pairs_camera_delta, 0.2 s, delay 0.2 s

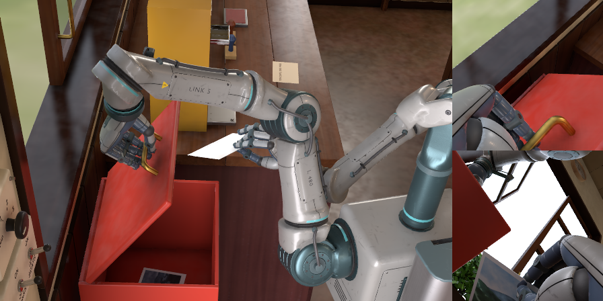R 31 -4 1408, -95 -9 29, -14 -73 -67, 0, tips 19 51 117, 21 61 122, 6 56 118, -12 72 120, -28 74 108. L -148 -1 1168, 51 57 64, 84 -19 -51, 0, tips 17 -37 119, 21 -52 120, 5 -43 121, -12 -48 120, -27 -50 106. Camera 1038, 5 -78 -63

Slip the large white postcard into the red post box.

R: position x=-25 y=+5 z=-27 rotation rx=+5.7 ry=-12.8 rz=-10.3 thumb thumb_x=+3 thumb_y=+27 thumb_z=-21 index index_x=-1 index_y=-18 index_z=-7 middle middle_x=-1 middle_y=-14 middle_z=-8 ring ring_x=+0 ring_y=+0 ring_z=+0 little little_x=+0 little_y=+0 little_z=+0 | L: position x=+2 y=-3 z=-2 rotation rx=+0.1 ry=+0.1 rz=+0.4 thumb thumb_x=+1 thumb_y=-33 thumb_z=-20 index index_x=-4 index_y=+29 index_z=-16 middle middle_x=+1 middle_y=+11 middle_z=-7 ring ring_x=+0 ring_y=-1 ring_z=+0 little little_x=+0 little_y=-1 little_z=+0
